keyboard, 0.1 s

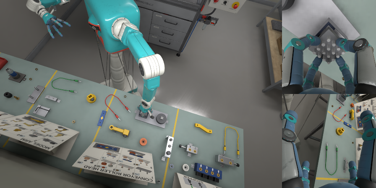R -494 758 828, 71 51 -48, -57 3 -82, 126, tips 0 -73 123, 72 0 123, 0 72 123, -72 0 123. L 112 1001 341, 1 100 1, -30 1 -95, 41, tips 0 26 123, 29 0 123, 0 -29 123, -28 0 123. Base. Camera 1080, 8 90 43, 100 -9 0

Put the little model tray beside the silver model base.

L> d1 r1 x15
